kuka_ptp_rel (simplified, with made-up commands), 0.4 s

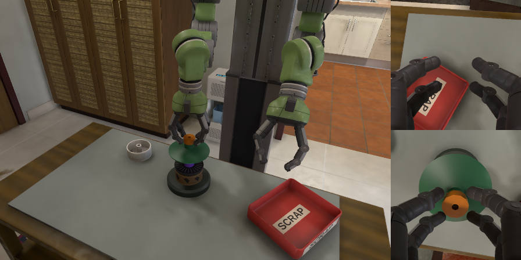R joints -18 15 53 46 117 151 30, 564 -38 1037, 0 0 -100, -26 96 0, 27, tips 18 -22 147, 18 22 147, -18 22 147, -18 -22 147. L joints 2 -14 72 62 148 103 -122, 628 213 1082, 57 2 -82, 3 -100 0, 39, tips 18 27 146, 18 -27 147, -18 -27 147, -18 27 147. Torso joints 797. Base. Camera 1142 232 1467, -77 -34 -54, -41 91 2

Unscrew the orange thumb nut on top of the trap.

R: PTP_REL {A1 0.07, A2 0.12, A3 -0.04, A4 0.09, A5 -0.44, A6 0.62, A7 47.57}
R: GRIP(27.2)
L: PTP_REL {A1 0.00, A2 0.04, A3 0.16, A4 -0.05, A5 -0.10, A6 0.21, A7 -0.09}
L: GRIP(39.0)
SET_torso({t1 -1.3})
